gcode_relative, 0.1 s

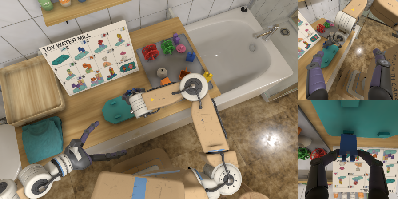R 506 -130 949, 64 0 -77, 0 100 0, 37, tips 0 -27 145, 0 26 146. L 275 15 1215, 25 -82 -52, -89 -40 21, 126, tips 0 75 146, 0 -74 147. Base. Camera 141 -80 1880, 30 -12 -95, -37 -93 0

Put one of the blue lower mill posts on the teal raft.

T1 G91 G1 X-0.3 Y-0.9 Z0.0 A0.0 B0.0 C0.0 S22.2
